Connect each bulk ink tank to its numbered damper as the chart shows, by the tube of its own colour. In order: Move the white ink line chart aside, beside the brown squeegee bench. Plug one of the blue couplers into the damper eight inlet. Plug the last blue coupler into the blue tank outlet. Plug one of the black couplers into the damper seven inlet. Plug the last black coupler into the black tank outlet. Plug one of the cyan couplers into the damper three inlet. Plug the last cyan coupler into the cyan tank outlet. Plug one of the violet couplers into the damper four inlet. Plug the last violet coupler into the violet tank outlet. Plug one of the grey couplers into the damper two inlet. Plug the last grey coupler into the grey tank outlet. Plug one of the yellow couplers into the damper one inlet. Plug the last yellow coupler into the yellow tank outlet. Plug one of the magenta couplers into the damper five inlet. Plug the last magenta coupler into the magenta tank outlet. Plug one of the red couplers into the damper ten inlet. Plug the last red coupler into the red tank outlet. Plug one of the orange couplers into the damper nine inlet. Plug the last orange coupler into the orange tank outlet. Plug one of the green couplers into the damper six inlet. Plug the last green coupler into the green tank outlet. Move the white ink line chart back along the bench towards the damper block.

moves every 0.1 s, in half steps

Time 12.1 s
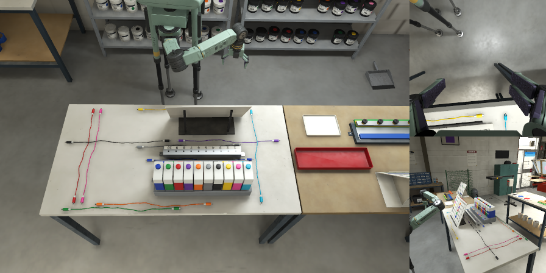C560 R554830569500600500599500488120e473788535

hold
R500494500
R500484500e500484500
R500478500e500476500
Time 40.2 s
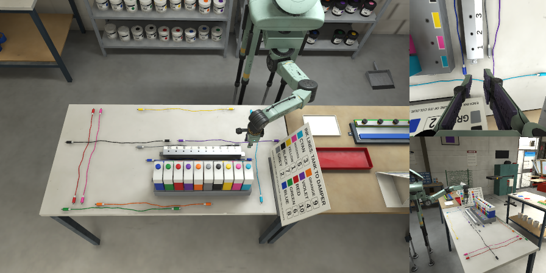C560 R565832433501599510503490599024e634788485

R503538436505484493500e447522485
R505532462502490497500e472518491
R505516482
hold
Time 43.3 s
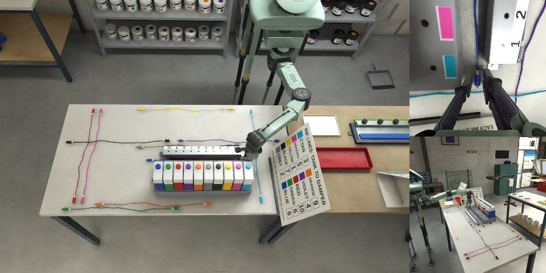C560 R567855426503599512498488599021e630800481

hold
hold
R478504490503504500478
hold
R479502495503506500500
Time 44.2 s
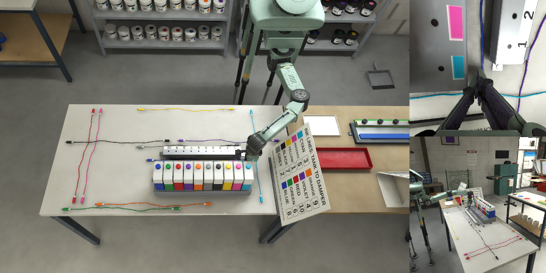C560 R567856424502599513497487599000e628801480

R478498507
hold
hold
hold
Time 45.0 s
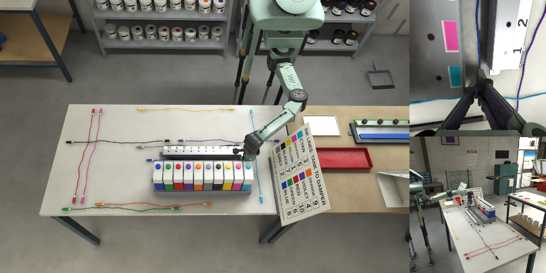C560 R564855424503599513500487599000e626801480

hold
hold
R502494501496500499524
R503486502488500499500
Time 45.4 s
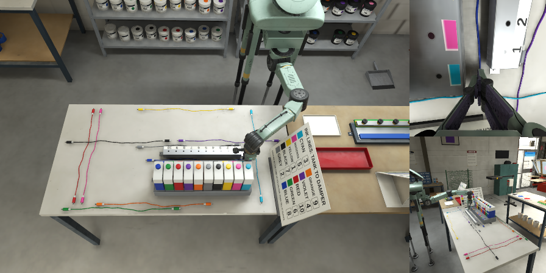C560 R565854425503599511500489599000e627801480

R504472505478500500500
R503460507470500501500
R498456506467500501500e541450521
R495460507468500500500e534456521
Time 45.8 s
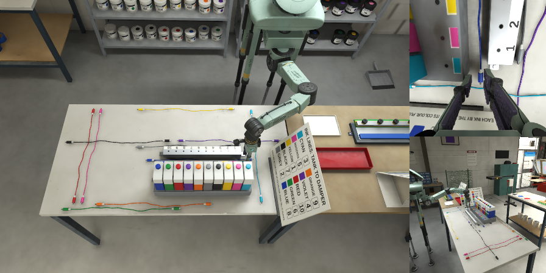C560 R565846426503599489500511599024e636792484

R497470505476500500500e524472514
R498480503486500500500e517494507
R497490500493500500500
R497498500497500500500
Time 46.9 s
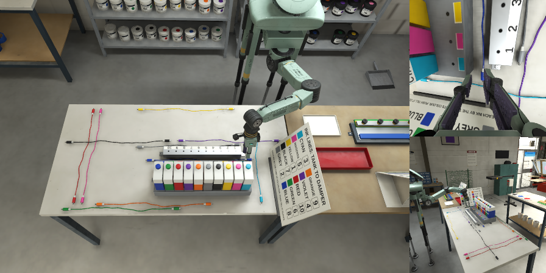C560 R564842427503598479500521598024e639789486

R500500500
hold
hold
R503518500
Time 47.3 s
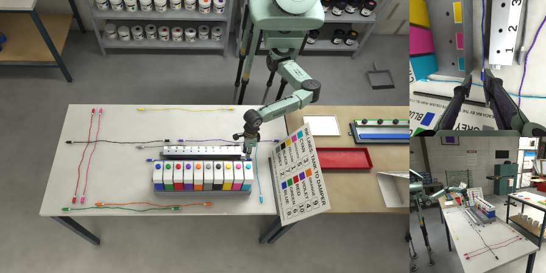C560 R564843427503598478500522598024e639789486

R506538499
R507550500497500500500
R506550502e512518496
R503540500e507512497
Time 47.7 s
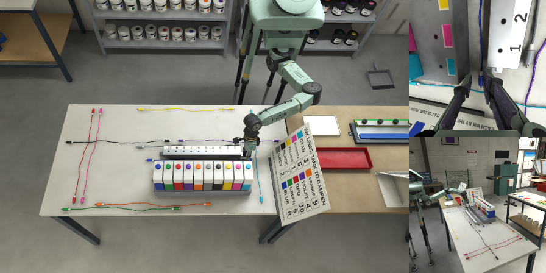C560 R565853427503597477500523597024e642793485

R500528500
R500514500
hold
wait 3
R500502500
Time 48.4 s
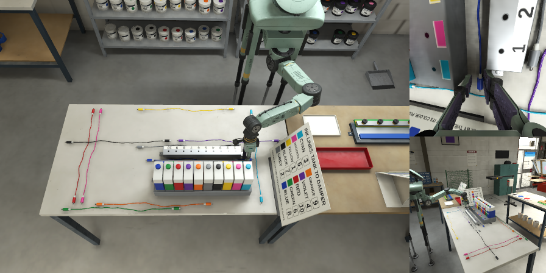C560 R565855426503597477500523597024e642795485

R500506500
R500512500
R500512500
R500512500
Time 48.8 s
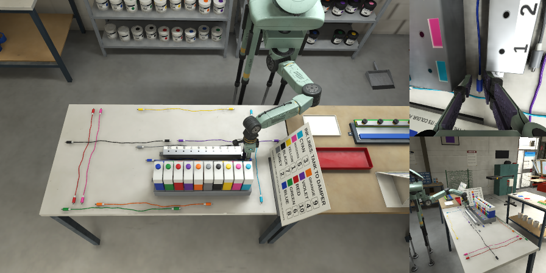C560 R565857426503597477500523597024e642796484

R500500500
hold
hold
hold
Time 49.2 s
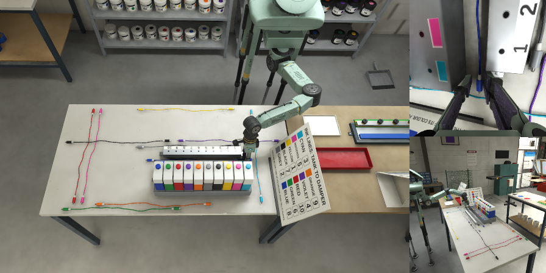C560 R565857426503597477500523597024e643796484

hold
hold
R500500500500500500476
hold
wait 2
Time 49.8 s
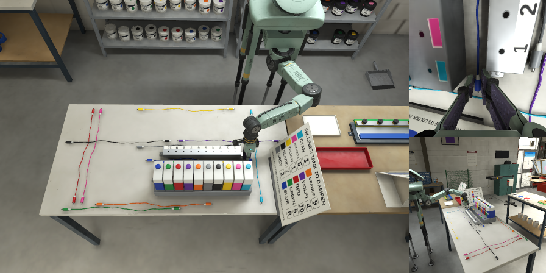C560 R565857426503597477500523597013e642796484

hold
hold
hold
hold
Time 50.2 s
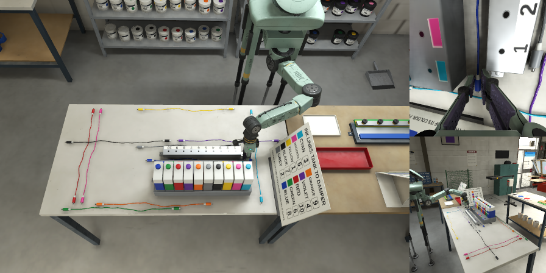C560 R565857426503597477500523597012e643796484

hold
hold
R494482501498500499500
R488458504494500501500
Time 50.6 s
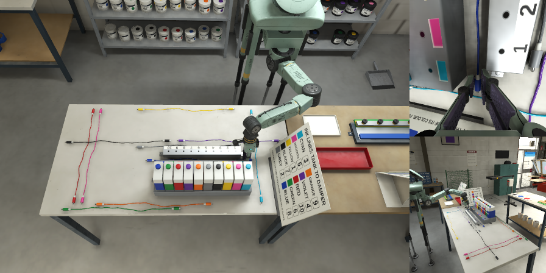C560 R565856426503597477500523597012e642795484

R475430512484500501500
R462410522476500500500e490472508
R438404540467502501500e484492499
R432412555461502500500e476502493
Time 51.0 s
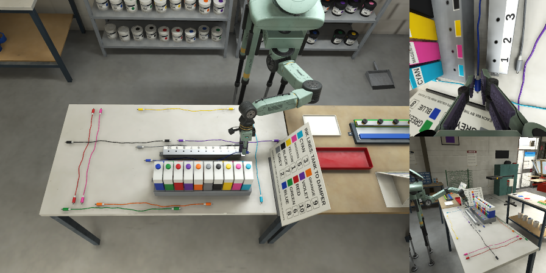C560 R557838432502592461500539592012e640790486

R430430561460510494500e465492495
R428444564463522486500e450496492
R433462553470542469500e445488495
R440476544476562451500e445470505
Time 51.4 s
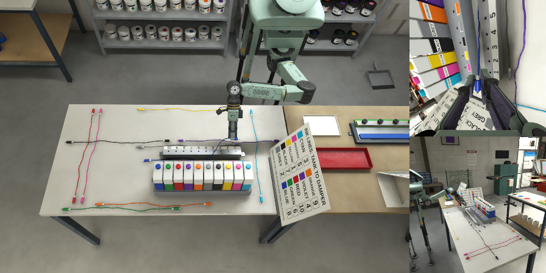C560 R542826444502578437521561577012e630789484

R447486531481572436500e449482503
R447492527484576428500e447488502
R449498521486574426500e450476509
R449500521485572424500e447486507
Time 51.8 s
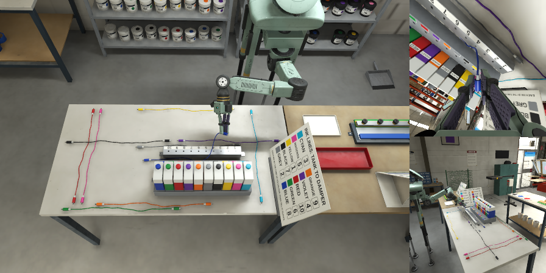C560 R531824450502568426582540540012e619784486

R447502519484570418500e442492506
R445506515484568415500e441502505
R446504514485564414500e440496509
R446506514484562411500e440504509
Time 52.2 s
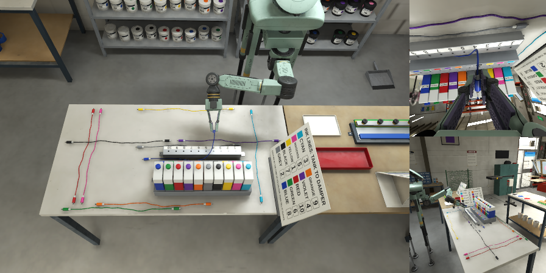C560 R519825454502557418598482490012e606783487

R445504515483558410500e438496515
R445508515484556408500e439504514
R446506514485552406500e439500518
R446508511484550404500e439508518
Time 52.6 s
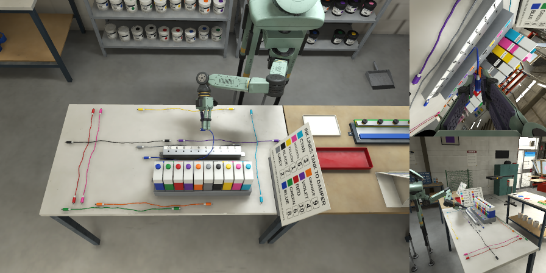C560 R507826457502545411554424463012e593783490

R445506508484546401500e440502524
R447506502483542403500e441504525
R446506494483540398500e441508525
R449510486483536398500e446508525
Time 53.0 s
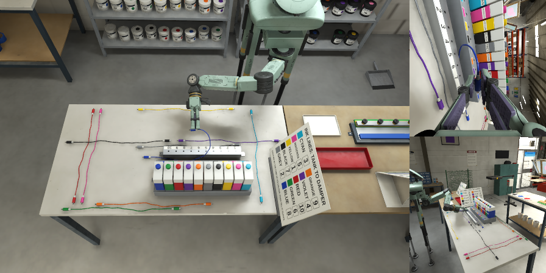C560 R495827457502532405475409468012e579785496

R454510475483532398500e455516520
R459510469483528398500e462526512
R464514460483524398500e466526510
R468518455483522398500e471532507
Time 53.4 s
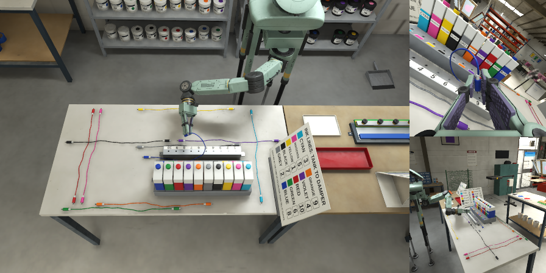C560 R486830450502519402413452489012e570789499

R474528450488516416500e478540500
R479538446490510437500e482550495
R487538452494506464500e489544492
R492534465497504483500e495532494
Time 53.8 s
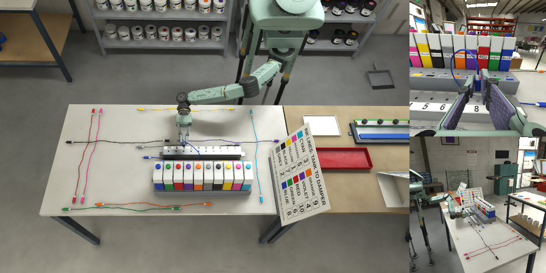C560 R481837440501511401400498499012e565799499

R500518483
hold
hold
R500500500
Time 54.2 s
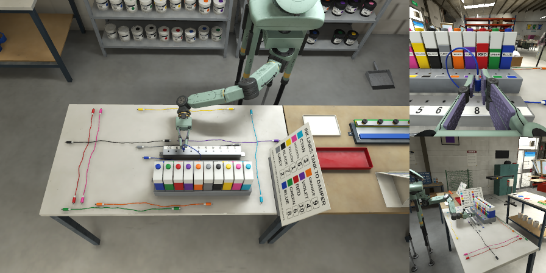C560 R481839438500510401400500500012e565800499

hold
hold
hold
hold
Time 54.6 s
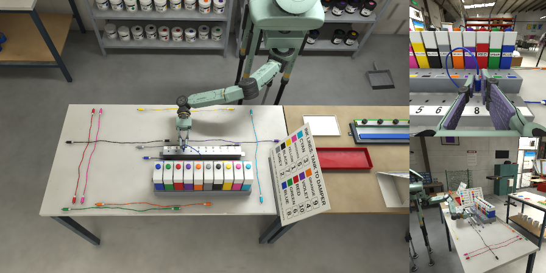C560 R481839438500510401400500500012e565800499

R498512503
R497524508
R498526506
R500518500
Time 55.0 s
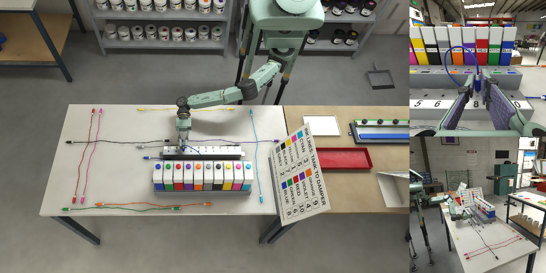C560 R480843439500510401400500500012e564803499

R500516500
R500514500
R500512500
R500514500
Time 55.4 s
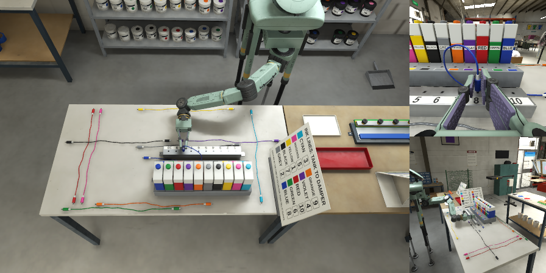C560 R481845439500510400400499499012e564804499

R500514500
hold
hold
R499514504504500498500
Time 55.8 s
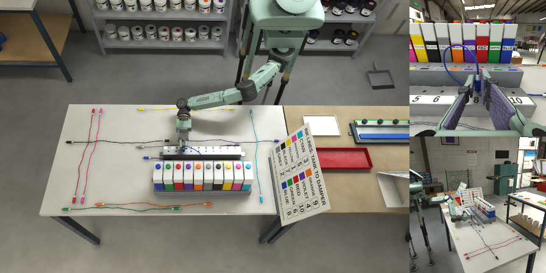C560 R481845439500509400400499499012e564805499

R500518507
R500524507507500497500
R499530504511500498500
R500542500513500499500
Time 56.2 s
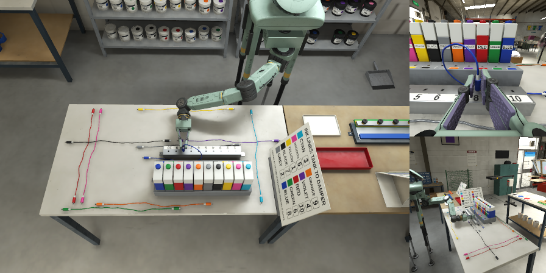C560 R481846440501510400400499499012e563805499

R501552496514500498500
R499552494
R501542496
R500526497507502497500
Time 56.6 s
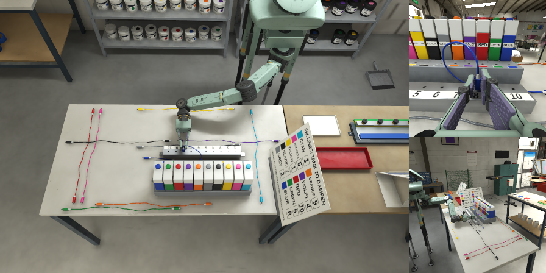C560 R481847440501510401400499499011e563807499

R501508498502502497500
R500498500502500497500
R500492500501500498500e500486503
R501490498
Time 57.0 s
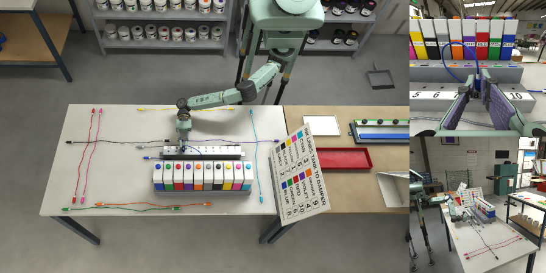C560 R481847440500511401400499500011e564805499

R501490498498500499500
hold
hold
R502498501500500500500
hold
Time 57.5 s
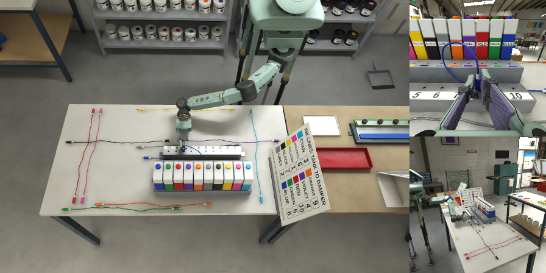C560 R481847440500512401400500500011e564805498

hold
hold
R500498500500500500500
hold
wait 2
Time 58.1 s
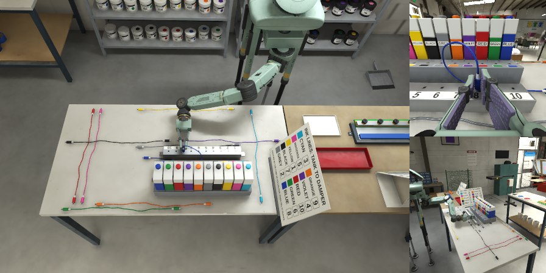C560 R481847440500513401400500500011e564805498

R502498501500500500512
hold
hold
hold
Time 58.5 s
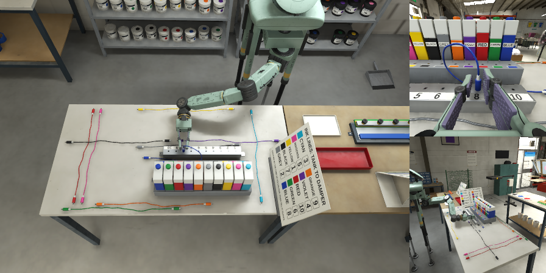C560 R481846440500513401400499500024e564804498

R499502504498500499500
R500496517497500500500
R505488535501500506500
R520478558513498516500
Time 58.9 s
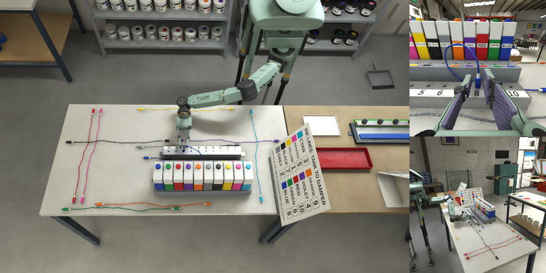C560 R481845444500512401400498500023e564803498

R538470571525494527500
R562462561535490537500e568450469
R584454544542488544500
R597452514546484547500
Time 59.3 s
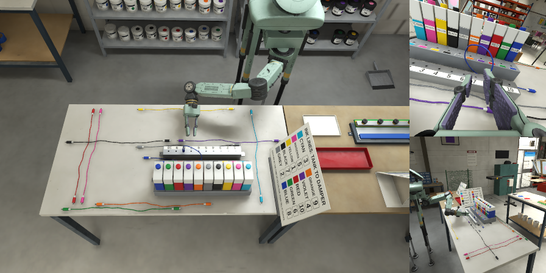C560 R493838456499535406404474491023e579794492

R604456487547478545500
R601466461546474542500
R599470445548472543500e624510469
R600472438547468540500e613516479
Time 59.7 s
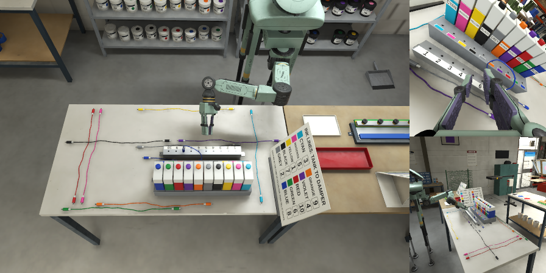C560 R515829450497564423421452463023e606793483

R600472433548464536500e598522486
R597474434549464532500e577524491
R596474436547462528500e562522495
R596472436546460525500e547516499
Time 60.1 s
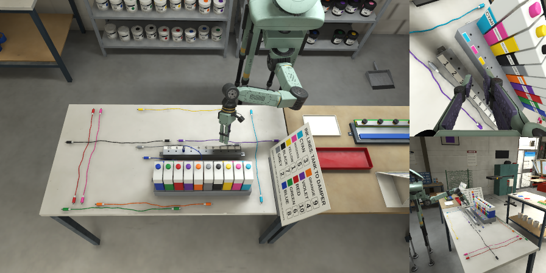C560 R537823436495587450448455427023e625798481

R596474436546458522500e532500503
R597474434548454519500e520478509
R594472439546456515500e495468507
R588470440542460510500
